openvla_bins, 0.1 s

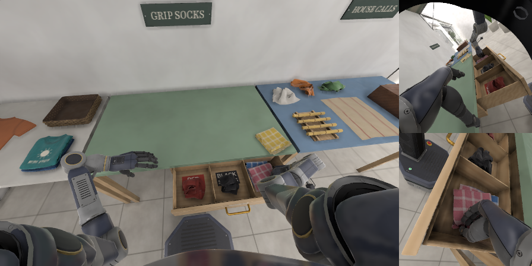R 472 285 791, 29 62 73, -95 7 32, 10, tips 15 36 124, 21 61 125, 4 60 125, -12 57 122, -27 58 109. L -248 167 597, 41 47 78, -88 43 20, 96, tips 15 18 120, 21 -108 123, 4 -112 122, -12 -113 118, -28 -110 98. Base. Camera 1492, 0 -61 -79

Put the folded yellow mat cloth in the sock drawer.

129 127 127 128 131 125 29 128 128 128 128 128 128 128 128 128 128 127 128 128 128 128 128 128 128 128 128 128 255 128 128 128 128 128 128 128 128 128 128 128 128 128 128 128 128 128 128
